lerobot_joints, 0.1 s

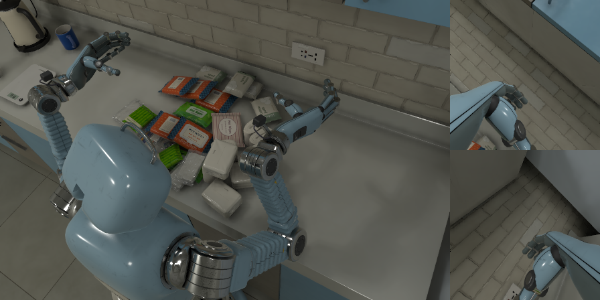R joints 39 20 1 142 -4 -93 107, 543 -177 372, 75 66 -7, 66 -75 -3, 108, tips 16 23 126, 25 155 127, 7 155 127, -11 156 122, -28 156 103. L joints 16 42 55 130 77 -74 77, 435 344 406, 45 -89 -10, -89 -43 -13, 108, tips 16 -23 126, 25 -155 127, 7 -155 127, -11 -156 122, -28 -156 103. Torso joints 425. Camera -71 -398 1048, 44 37 -82, 50 -86 -11
{"right_j1.pos": 39.3, "right_j2.pos": 19.7, "right_j3.pos": 0.9, "right_j4.pos": 142.2, "right_j5.pos": -4.1, "right_j6.pos": -93.4, "right_j7.pos": 107.1, "right_grip.pos": 100, "right_thumb_x.pos": 16.1, "right_thumb_y.pos": 22.8, "right_thumb_z.pos": 126.3, "right_index_x.pos": 24.9, "right_index_y.pos": 155.3, "right_index_z.pos": 127.3, "right_middle_x.pos": 6.6, "right_middle_y.pos": 155.1, "right_middle_z.pos": 127.3, "right_ring_x.pos": -11.4, "right_ring_y.pos": 155.8, "right_ring_z.pos": 122.5, "right_little_x.pos": -28.0, "right_little_y.pos": 155.9, "right_little_z.pos": 103.0, "left_j1.pos": 16.0, "left_j2.pos": 42.1, "left_j3.pos": 54.6, "left_j4.pos": 130.4, "left_j5.pos": 76.6, "left_j6.pos": -74.4, "left_j7.pos": 76.6, "left_grip.pos": 100, "left_thumb_x.pos": 16.1, "left_thumb_y.pos": -22.9, "left_thumb_z.pos": 126.3, "left_index_x.pos": 24.9, "left_index_y.pos": -155.3, "left_index_z.pos": 127.3, "left_middle_x.pos": 6.5, "left_middle_y.pos": -155.1, "left_middle_z.pos": 127.3, "left_ring_x.pos": -11.4, "left_ring_y.pos": -155.8, "left_ring_z.pos": 122.4, "left_little_x.pos": -28.0, "left_little_y.pos": -155.7, "left_little_z.pos": 103.1, "t1.pos": 425.3}

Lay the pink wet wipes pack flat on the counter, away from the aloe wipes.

{"right_j1.pos": 39.3, "right_j2.pos": 19.7, "right_j3.pos": 0.8, "right_j4.pos": 142.1, "right_j5.pos": -4.1, "right_j6.pos": -93.4, "right_j7.pos": 107.1, "right_grip.pos": 100, "right_thumb_x.pos": 16.1, "right_thumb_y.pos": 22.8, "right_thumb_z.pos": 126.3, "right_index_x.pos": 24.9, "right_index_y.pos": 155.3, "right_index_z.pos": 127.3, "right_middle_x.pos": 6.6, "right_middle_y.pos": 155.1, "right_middle_z.pos": 127.3, "right_ring_x.pos": -11.4, "right_ring_y.pos": 155.8, "right_ring_z.pos": 122.5, "right_little_x.pos": -28.0, "right_little_y.pos": 155.9, "right_little_z.pos": 103.0, "left_j1.pos": 16.0, "left_j2.pos": 42.1, "left_j3.pos": 54.6, "left_j4.pos": 130.3, "left_j5.pos": 76.5, "left_j6.pos": -74.4, "left_j7.pos": 76.6, "left_grip.pos": 100, "left_thumb_x.pos": 16.1, "left_thumb_y.pos": -22.9, "left_thumb_z.pos": 126.3, "left_index_x.pos": 24.9, "left_index_y.pos": -155.3, "left_index_z.pos": 127.3, "left_middle_x.pos": 6.5, "left_middle_y.pos": -155.1, "left_middle_z.pos": 127.3, "left_ring_x.pos": -11.4, "left_ring_y.pos": -155.8, "left_ring_z.pos": 122.4, "left_little_x.pos": -28.0, "left_little_y.pos": -155.7, "left_little_z.pos": 103.1, "t1.pos": 425.2}
